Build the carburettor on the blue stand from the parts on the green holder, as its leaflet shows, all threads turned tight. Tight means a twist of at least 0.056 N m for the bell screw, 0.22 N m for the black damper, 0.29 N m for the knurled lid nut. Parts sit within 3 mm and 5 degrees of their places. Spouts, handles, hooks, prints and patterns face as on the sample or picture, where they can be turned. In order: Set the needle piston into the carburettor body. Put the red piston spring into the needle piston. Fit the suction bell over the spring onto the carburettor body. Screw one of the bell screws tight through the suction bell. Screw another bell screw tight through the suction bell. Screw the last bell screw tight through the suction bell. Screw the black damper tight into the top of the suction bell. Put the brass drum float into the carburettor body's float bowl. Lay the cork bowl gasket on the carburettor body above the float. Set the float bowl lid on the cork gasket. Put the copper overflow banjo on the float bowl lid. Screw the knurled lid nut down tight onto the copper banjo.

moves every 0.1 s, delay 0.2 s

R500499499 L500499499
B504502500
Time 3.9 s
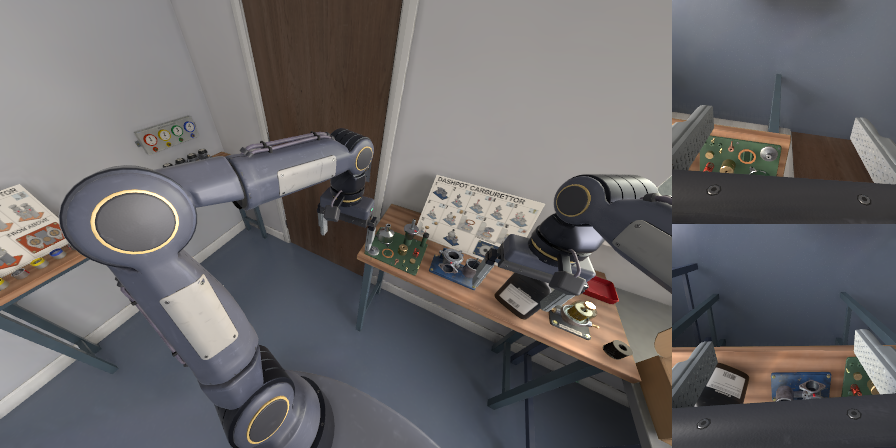C543 R592606310500600500410500544110e590541232 L511607348500600500410500544110e453540296

R499500499 B513508500
B526515500
B537522500
B545527500
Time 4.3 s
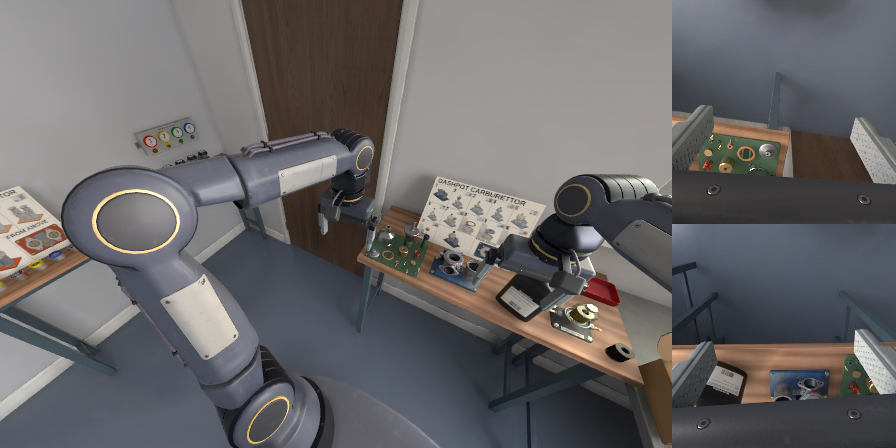C542 R592606311500600500410500544110e590541234 L511606349500600500410500544110e454540297

L498501502 B549529500
B550529500
B547527500
L500499498 B541524500
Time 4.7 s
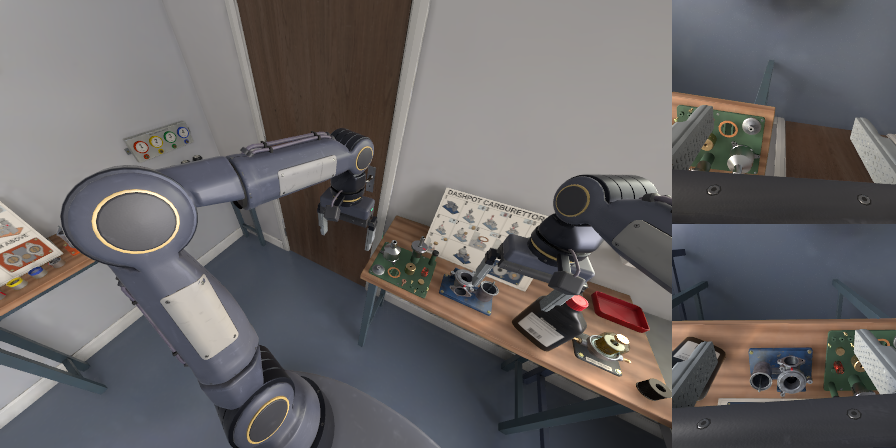C543 R592606310500600500410500544110e590541232 L511607348500600500410500544110e454540296

B531518500
B519511500
hold
hold
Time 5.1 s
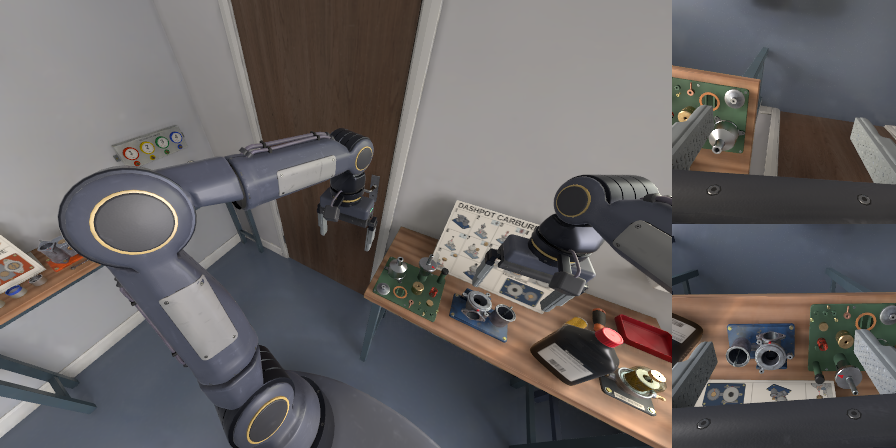C543 R592606309500600499410500544110e590541230 L511607347500600499410500544110e453540294

hold
R501500501
hold
hold
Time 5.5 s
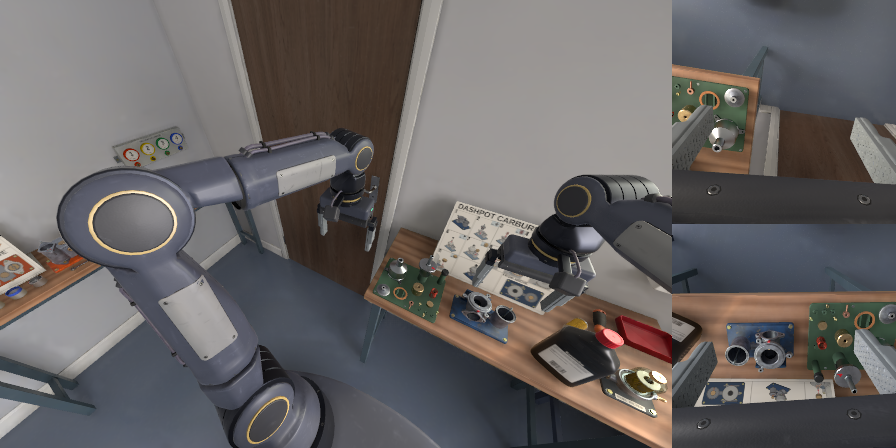C543 R592606310500600500410500544110e590541232 L511607348500600500410500544110e453540296

hold
R499500510500499500460 L491499498
R498503522501497500460 L482499498
R496512533501496500460 L478500499
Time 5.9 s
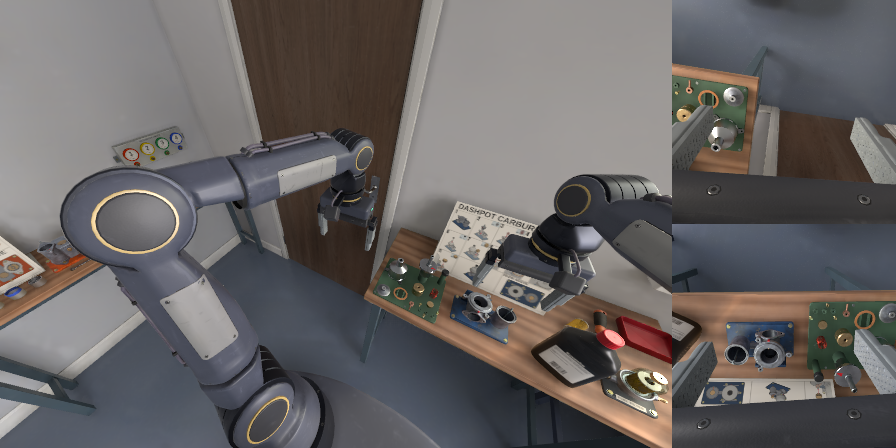C543 R592606312500600500410500544110e590541234 L510607348500600500410500544110e453540295

R496520538500495500500 L478500497
R497526540500495500500 L479499498
R497527540501495499460 L479499498
R496527539501495499460 L479499497
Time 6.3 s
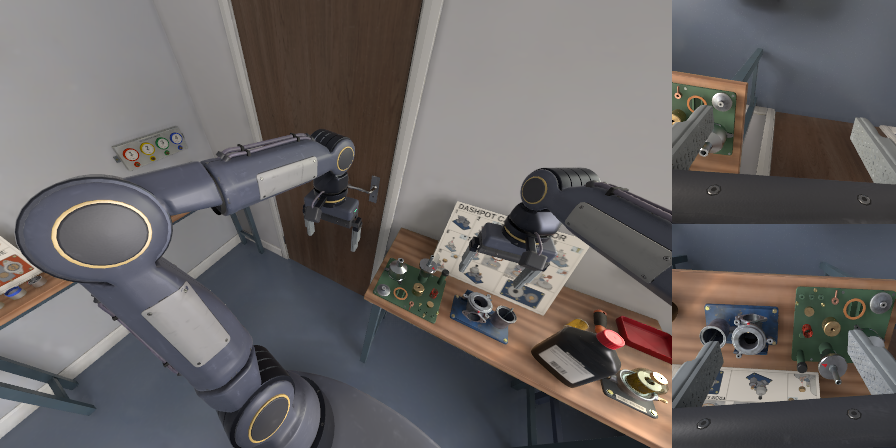C543 R591614328500600499407500537085e593545251 L500607348500600500410500544110e448540290

R496528539501495500460 L479499497
R497529540501495500472 L479500497
R497528540501495500500 L479500498
R497528539501495500500 L479499498
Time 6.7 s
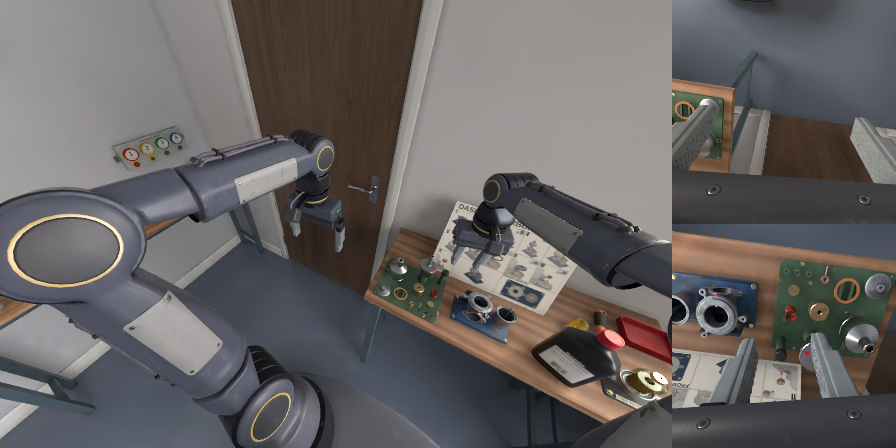C543 R589627346500600500405500530029e593554269 L491607347500600500410500544110e443541285

R497528539501495500500 L479499497
R497529538500495500500 L479499497
R497529535500495500500 L479499497
R498526526501496500500 L479499498
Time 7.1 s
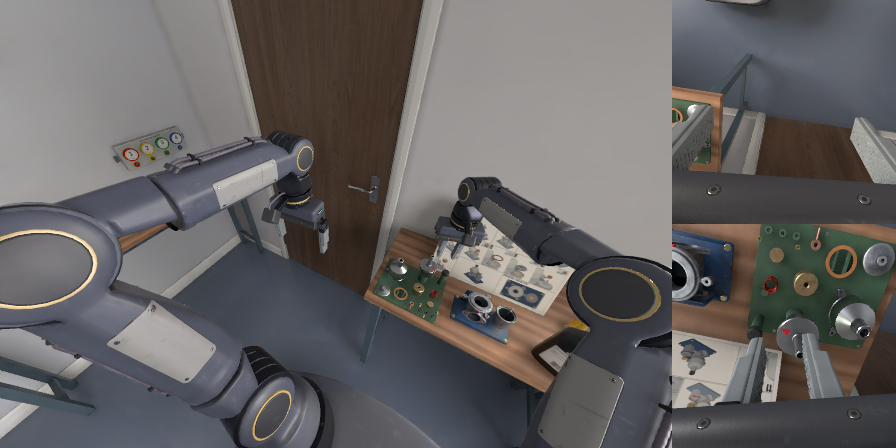C543 R588640364500600500403500523029e591567287 L482607346500600500410500544110e440541280

R499519515 L481499498
R501510506501499499500 L488499497
R501502501
hold
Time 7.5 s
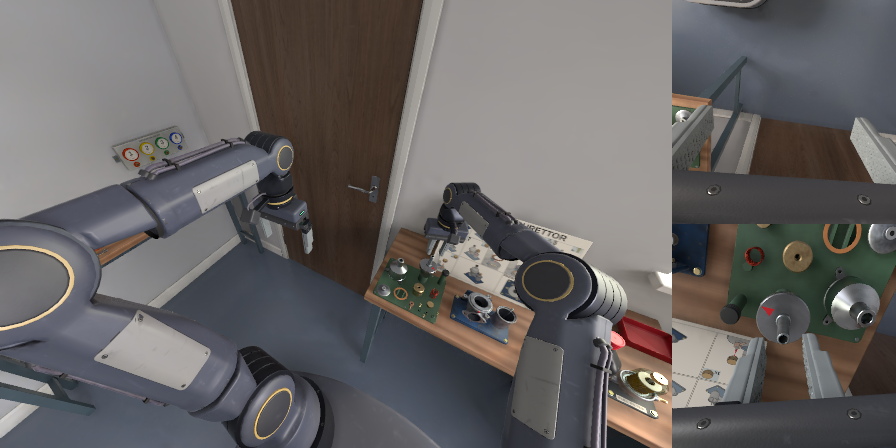C543 R587649372500600500402500519029e588577294 L474607346500600500410500544110e438542276

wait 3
R500499498
R500498497 L501499498
hold
hold
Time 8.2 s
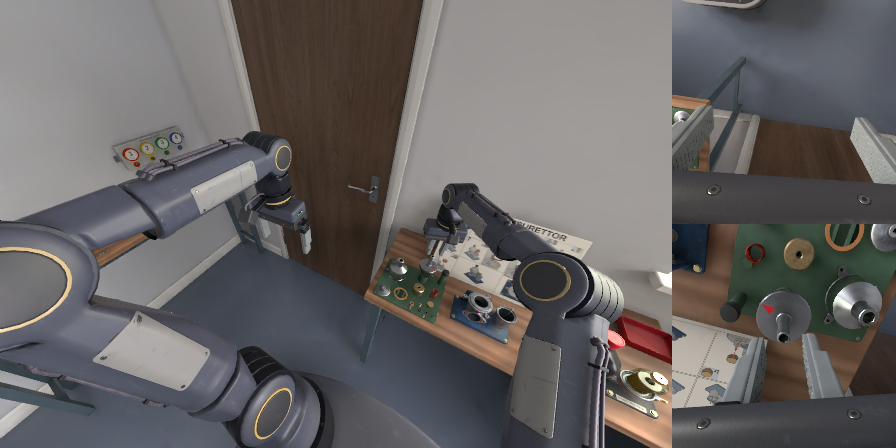C543 R587649372501600500402500519029e588576294 L474607346500600500410500544110e438542276

L500499498
hold
R501502500
R501505501
R501513501
R501522500
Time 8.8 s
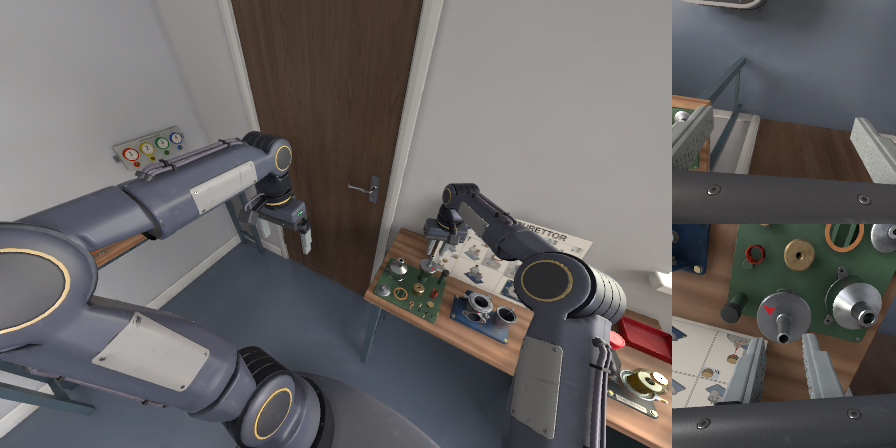C543 R588649372501600500402500519029e588577295 L474607345500600500410500544110e438542276

R500526499
R500522498
R500513498
R500506499
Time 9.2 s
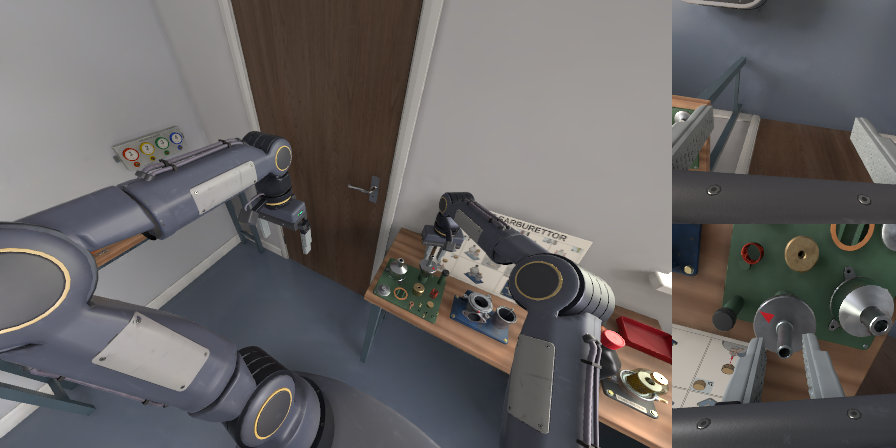C543 R588659373500600500402500519029e589580296 L474607345500600500410500544110e438542276

hold
hold
R500499498500500501481
hold
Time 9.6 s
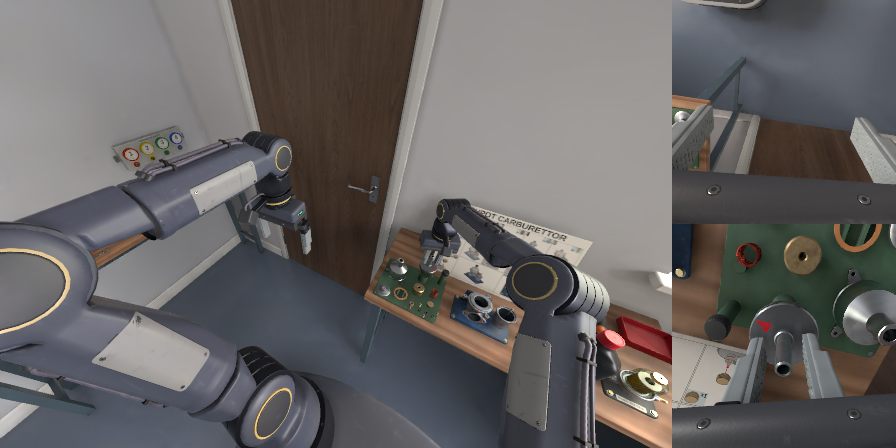C543 R588661373501600500402500519029e589581297 L474607345500600500410500544110e438542276

hold
R500499499
R500499499500500500497
hold
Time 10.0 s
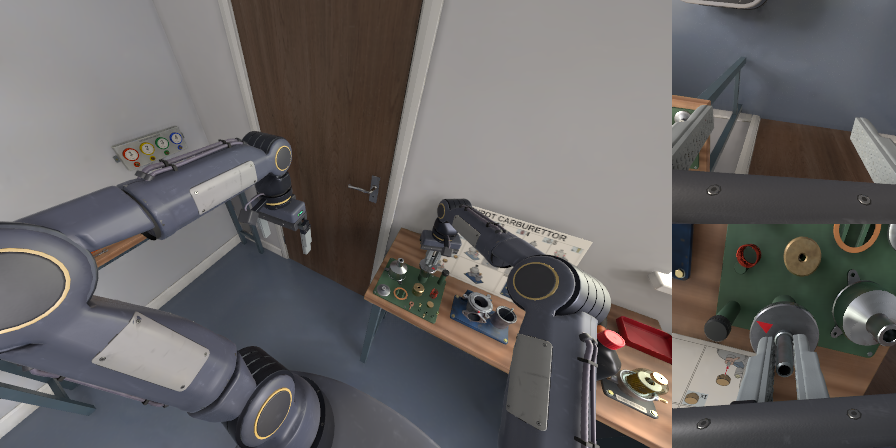C543 R588661372500600500402500519011e590581297 L474607345500600500410500544110e438542276

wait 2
R500490499
R500481499
R500471499
R501466498500501500500
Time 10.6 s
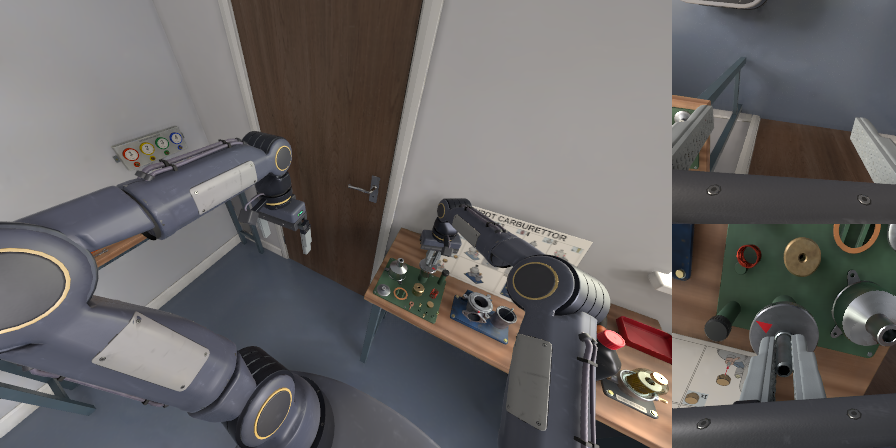C543 R588659372500600500402500519011e589580296 L474607345500600500410500544110e438542276

R504468495500507500500
R507473491500514500500
R511479487500518500500
R515484484500518500500
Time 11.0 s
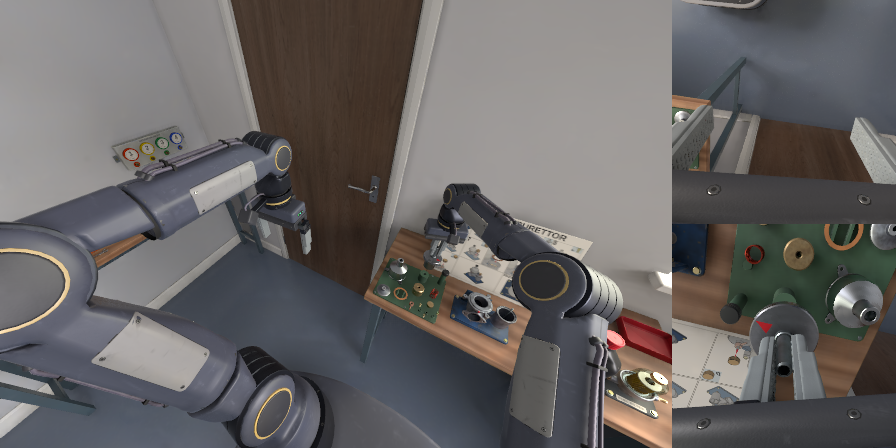C543 R589646371500600500403500526011e589574293 L474607345500600500410500544110e438542276

R518487481500518500500e511487484
R518489480500518500500e512487483
R518491480500517500500
R518492479500517500500
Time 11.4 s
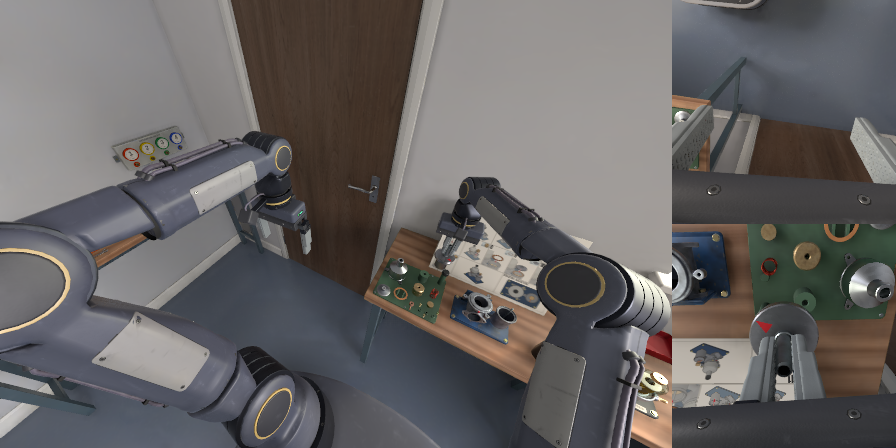C543 R595640365500600500414500551011e593568286 L474606345500600500410500544110e438542276

R517494480500517500500
R519495479500518500500
R518495479500518500500 L500499499
R519495479500518500500
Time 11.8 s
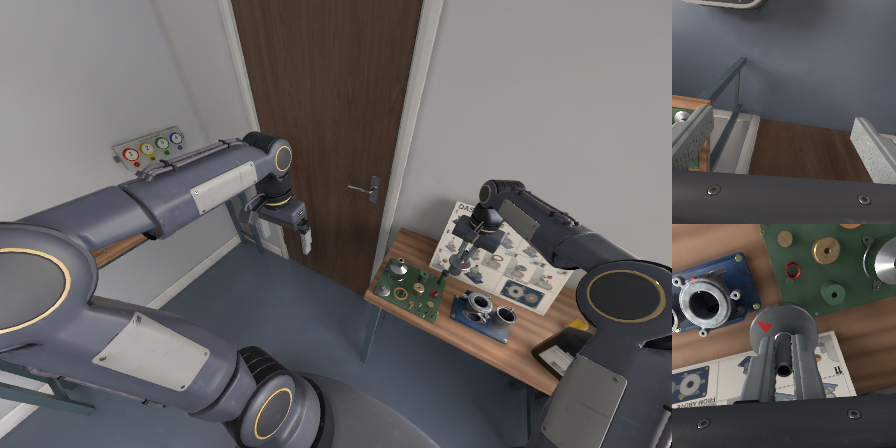C543 R603637356500600500431500572011e596562278 L474607346500600500410500544110e438542276

R518497480500517500500
R518498480500517500500
R518500480500518500500
R518503480500518500500
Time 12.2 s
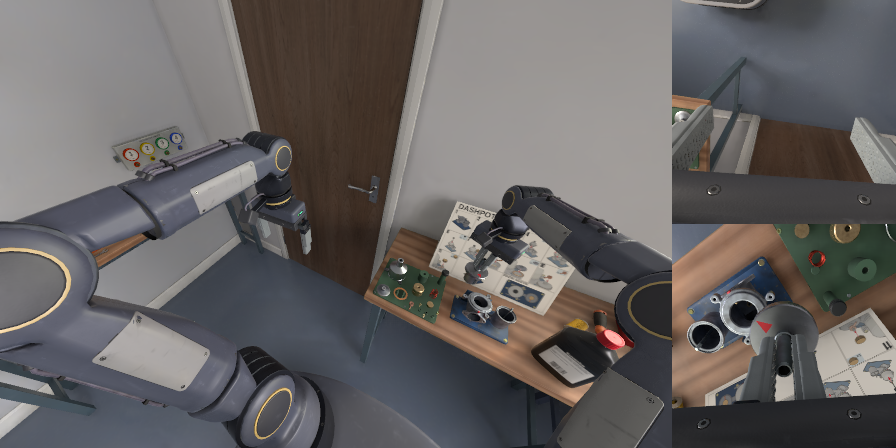C543 R611636348500600500453500588011e598558271 L474607346500600500410500544110e438542276

R516509482500518500500
R511515486500516500500
R506519493500510500500
R502520497
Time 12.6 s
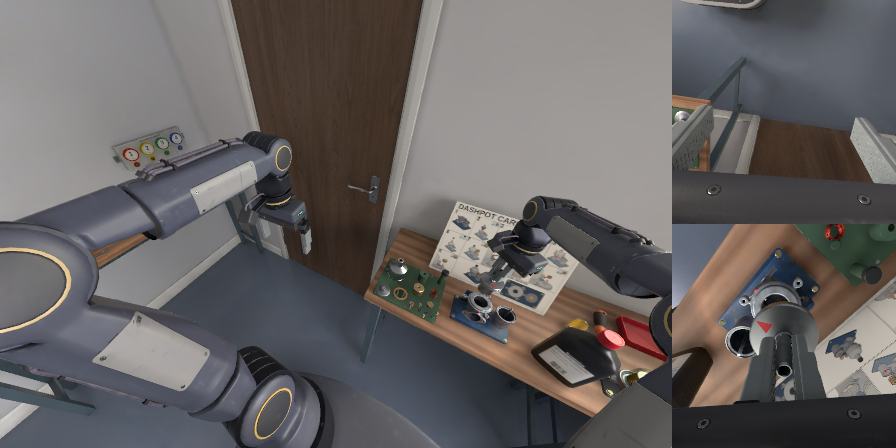C543 R619639340500600500478500598011e599556268 L474607346500600500410500544110e438542276

R500519499
R499515499
R499507499
R500501499
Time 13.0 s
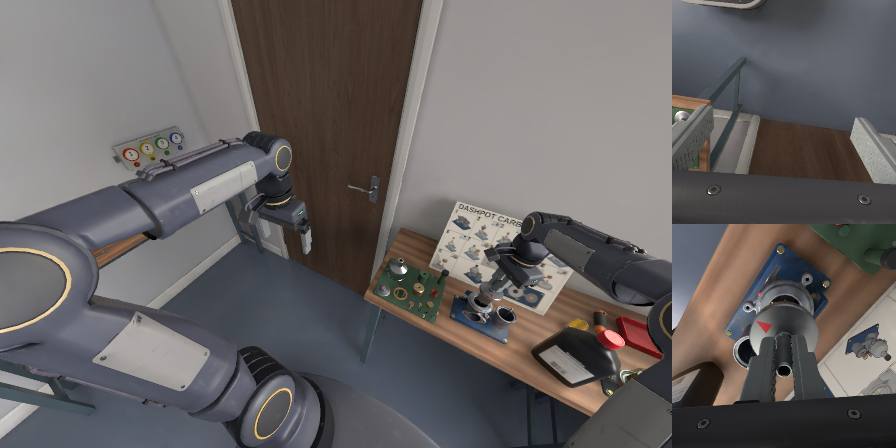C543 R620648339500600500484500599011e600558270 L474607346500600500410500544110e438542276

R500499499
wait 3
R499498500
hold
hold
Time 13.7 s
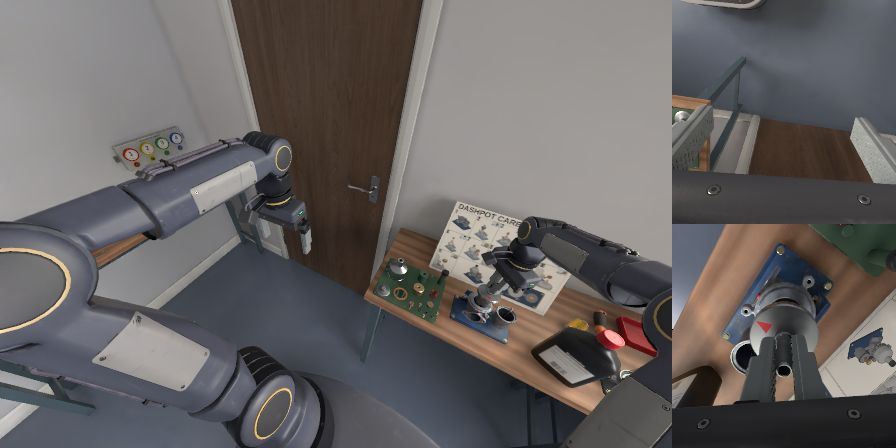C543 R620650339500600500484500599011e600559270 L474607346500600500410500544110e438542276

hold
R499500499
R499501499
R499502499
R500504499
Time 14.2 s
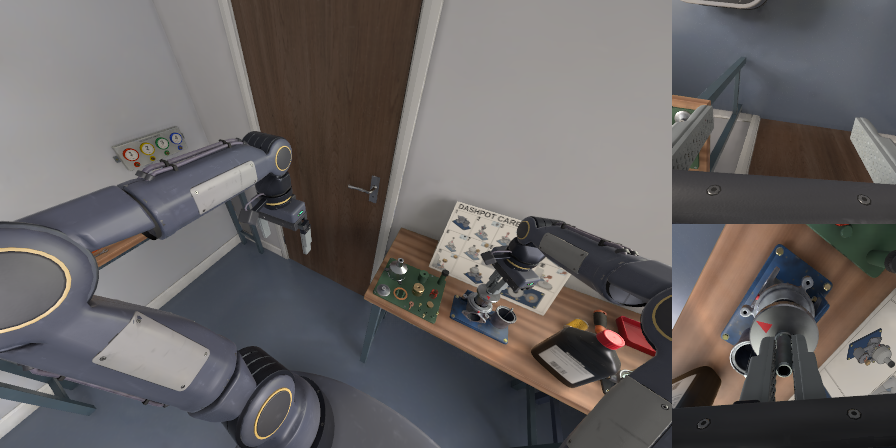C543 R619650339500600500484500599011e600559270 L474607346500600500410500544110e438542276

R500505499
R500504499
R500504499
R500505499
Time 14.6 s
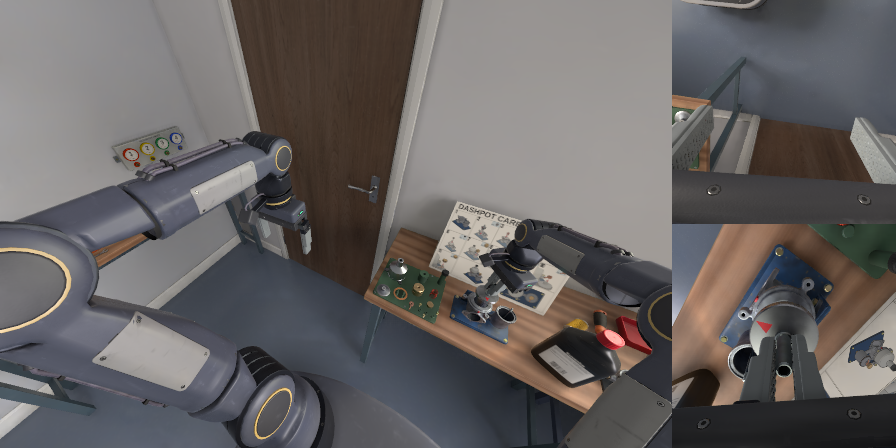C543 R619652339500600500484500599011e600559271 L474607346500600500410500544110e438542276

R499505499
R499504499
R500504499
R500504499
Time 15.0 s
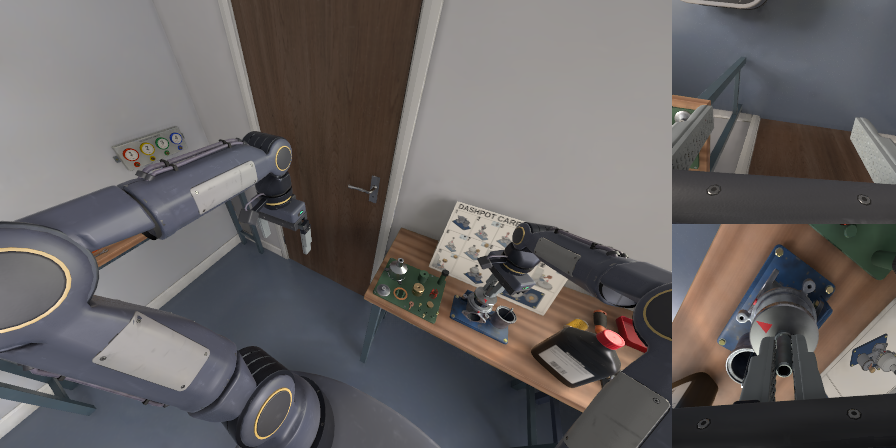C543 R619655339500600500484500599011e601560272 L474607346500600500410500544110e438542276

R500504499
R500504499
R500504499
R499504499
